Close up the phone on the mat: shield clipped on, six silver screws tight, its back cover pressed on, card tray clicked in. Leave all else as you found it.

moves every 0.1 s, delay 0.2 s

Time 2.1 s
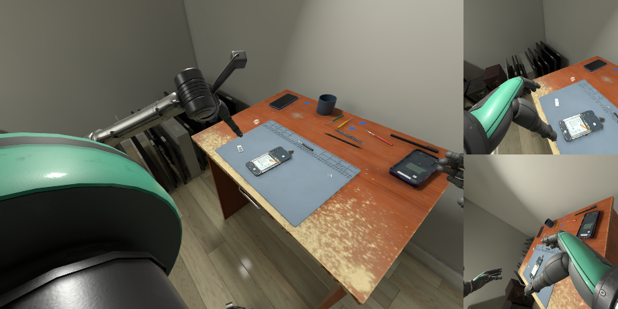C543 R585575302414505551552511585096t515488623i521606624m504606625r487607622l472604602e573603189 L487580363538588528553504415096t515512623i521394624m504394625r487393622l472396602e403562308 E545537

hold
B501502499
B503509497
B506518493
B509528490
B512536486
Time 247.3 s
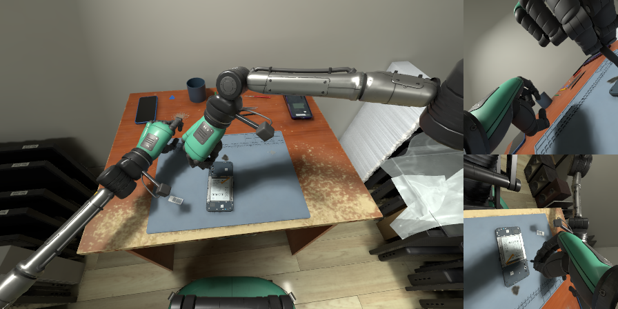C553 R487599320503597525421518441000t515536625i521547622m504551623r491533567l481534562e578532295 L462605350525564573463576447011t517471606i518435608m507456574r490460566l479461560e402586228 E500544

R499500500500519500500
R498500500500519500500
R498501500500519500500
R499500500500517500500
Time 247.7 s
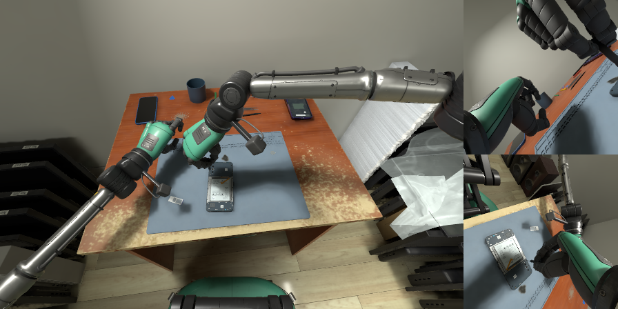C552 R486599320509597524409517464000t515536625i521547622m504551623r491533567l481534562e580528295 L462605350525564573463576447011t517471606i518435608m507456574r490460566l479461560e402586228 E500544

R500500500500513500500
R500500500500507500500
hold
hold
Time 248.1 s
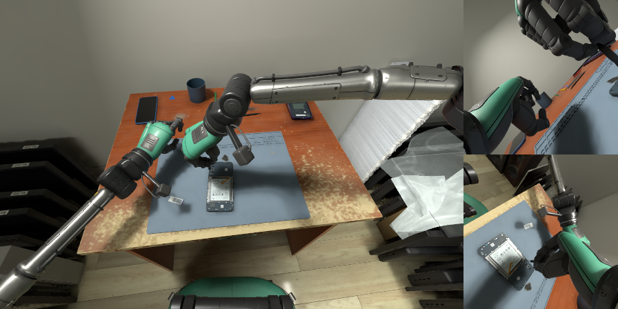C552 R486599320513597521403517481000t515536625i521547622m504551623r491533567l481534562e580526295 L462605350525564573463576447011t517471606i518435608m507456574r490460566l479461560e402586228 E500544

R499500500500504500500
R498500500500508500500
R498500500500513500500
R498500500500515500500
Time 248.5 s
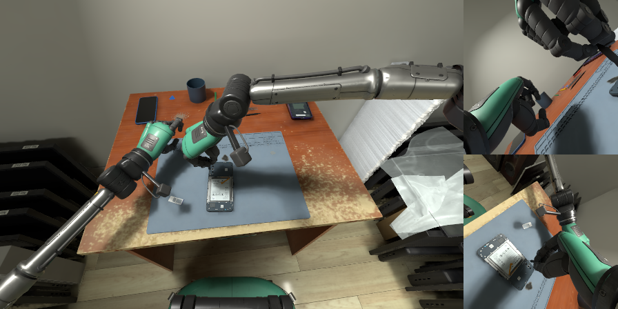C552 R486599320515597521402518486000t515536625i521547622m504551623r491533567l481534562e580526295 L462605350525564573463576447011t517471606i518435608m507456574r490460566l479461560e402586228 E500544

R499500500500516500500e496492501
R499500501500517500500
R499500501500517500500
R498500501500517500500
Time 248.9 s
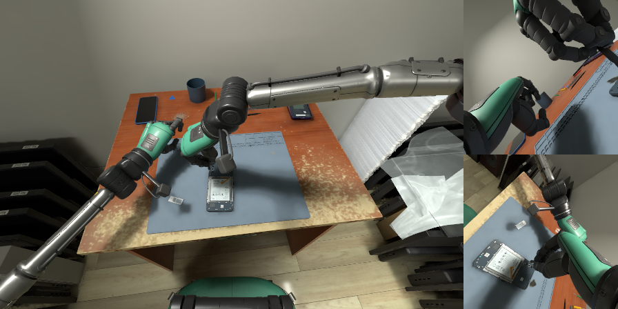C552 R486599320519597516402518511000t515536625i521547622m504552623r491533567l481534562e579523295 L462605350525564573463576447011t517471606i518435608m507456574r490460566l479461560e402586228 E500544

R499500501500517500500
R499500501500516500500
R499500500500514500500
R499500500500511500500
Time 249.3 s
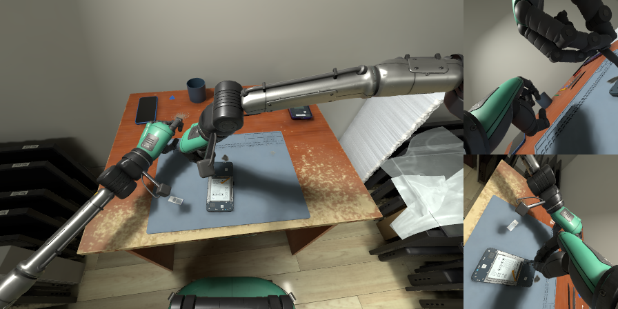C552 R485599320522597512406518531000t515536625i521547622m504552623r491533567l481534562e577522295 L462605350525564573463576447011t517471606i518435608m507456574r490460566l479461560e402586228 E500544

hold
R500500500500502500500
hold
hold
